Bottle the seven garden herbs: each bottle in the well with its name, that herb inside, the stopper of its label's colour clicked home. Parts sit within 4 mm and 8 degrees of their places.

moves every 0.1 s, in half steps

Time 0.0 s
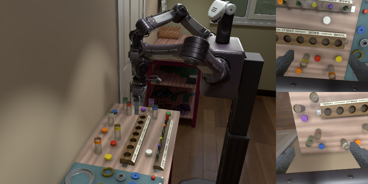C526 R497647617500600500477500403110e562568657 L502662533500600500477500403110e552571480

R504498503 L504498503
R504494503 L504492503
R504480503e497484496 L502480500e495482505
R504468501e494470497 L502468500e493466505
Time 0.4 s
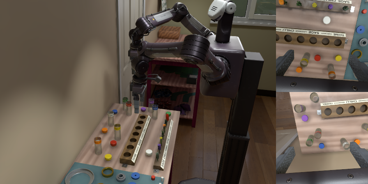C526 R497644617500600500477500403110e562566657 L502659533500600500477500403110e552570480

R504466501e494468497 L504466503e493464505
R504478503e495480495 L506476503e493476505
hold
hold
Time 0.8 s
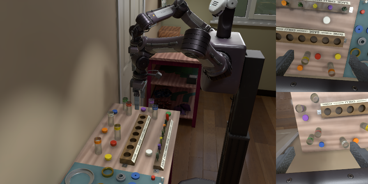C526 R497641617500600500477500403110e561561657 L502655533500600500477500403110e552564480

hold
hold
hold
R526498530
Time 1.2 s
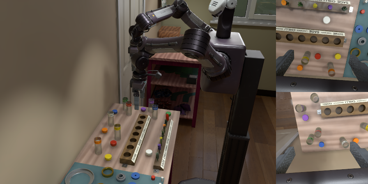C526 R498641618500600500477500403110e562561657 L502655533500600500477500403110e552564480

R547498559
R560498579e545492573
R565498587e562482567
R569500590e568484564
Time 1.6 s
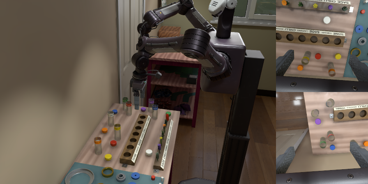C526 R510641636500600500477500403110e573558673 L502655534500600500477500403110e552564480

R569500586e566498565
R567498586e566508565
R565498587e569512560
R567500588e572514554
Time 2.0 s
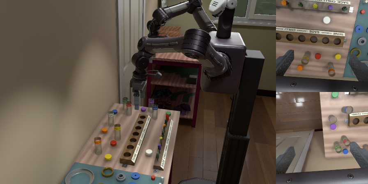C526 R525641655500600500477500403110e589559688 L502655533500600500477500403110e552565480

R567500590
R567498590
R565498585e569528539
R557500572e562516522
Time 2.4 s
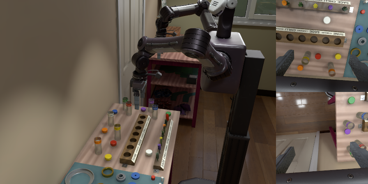C526 R539641674500600499477499403110e607566700 L502655534500600500477500403110e552564480

R543500556e549504509
R524498529e524496499
R507496507
hold
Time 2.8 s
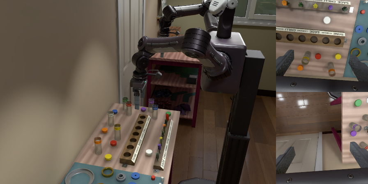C526 R543641680500600500477500403110e614566701 L502655533500600500477500403110e552564481

R500498498
hold
hold
R506498501 L506498499
